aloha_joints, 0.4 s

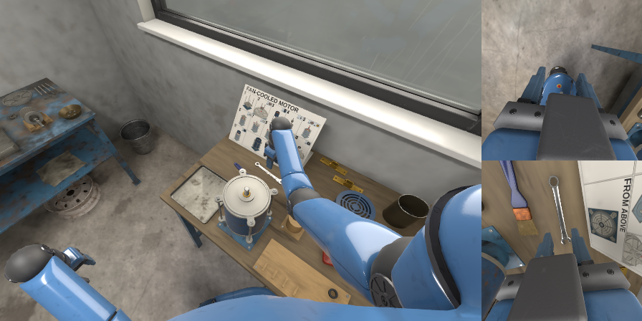R joints 7 33 62 0 -95 -41, 627 -281 95, 0 1 -100, 55 -83 0, 35. L joints 42 -6 122 0 -107 0, 333 443 134, 13 12 -98, 67 -75 0, 58. Torso joints 745. Base. Head -13 53. Camera 103 -16 863, 59 -13 -80, -22 -98 0
[0.730, -0.100, 2.136, -0.004, -1.862, -0.004, 0.61, 0.122, 0.585, 1.076, 0.006, -1.660, -0.708, 0.37, 0.745, 0.000, 0.000, 0.000, -0.220, 0.921]

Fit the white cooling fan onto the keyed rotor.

[0.729, -0.100, 2.136, -0.004, -1.862, -0.003, 0.61, 0.122, 0.587, 1.222, 0.006, -1.805, -0.707, 0.37, 0.745, 0.000, 0.000, 0.000, -0.218, 0.920]
